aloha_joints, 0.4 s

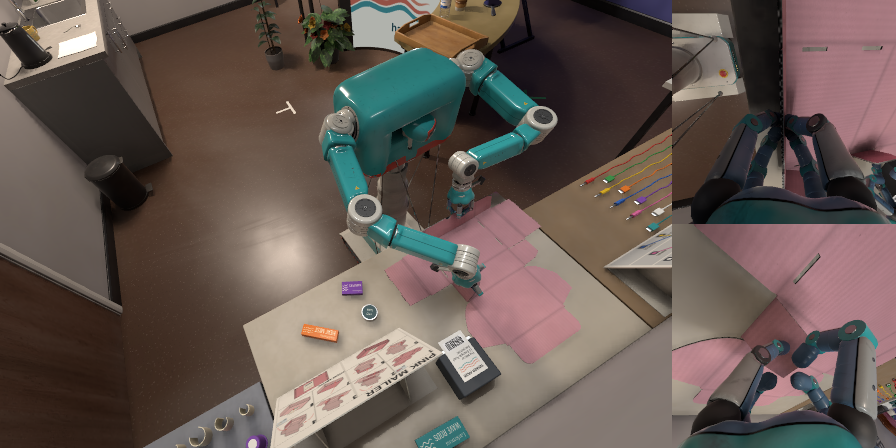R joints 77 36 -75 60 101 -69 -53, 589 -150 51, 2 31 -95, 5 95 31, 6, tips 0 0 123, 19 0 91, 0 19 91, -20 0 91. L joints 78 22 -76 107 64 -89 -38, 385 4 61, 22 -2 -98, 72 68 15, 1, tips 0 6 122, 8 0 122, 0 -8 122, -7 0 123. Torso joints 401. Base. Camera 799 -632 1035, -53 21 -82, 51 85 -11
[1.358, 0.392, -1.335, 1.862, 1.122, -1.562, -0.672, 0.01, 0.000, 0.006, 0.122, 0.008, 0.000, 0.122, 0.000, -0.008, 0.122, -0.007, 0.000, 0.123, 1.345, 0.635, -1.312, 1.043, 1.757, -1.199, -0.918, 0.05, 0.000, 0.000, 0.123, 0.019, 0.000, 0.091, 0.000, 0.019, 0.091, -0.020, 0.000, 0.091, 0.401, 0.000, 0.000, 0.000]

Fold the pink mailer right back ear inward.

[1.355, 0.388, -1.339, 1.851, 1.124, -1.556, -0.682, 0.00, 0.000, -0.015, 0.106, -0.024, 0.000, 0.095, 0.000, 0.022, 0.097, 0.026, 0.000, 0.094, 1.306, 0.560, -1.303, 0.969, 1.745, -1.147, -0.949, 0.04, 0.000, 0.002, 0.122, 0.020, 0.000, 0.091, 0.000, 0.020, 0.091, -0.020, 0.000, 0.091, 0.401, 0.000, 0.000, 0.000]
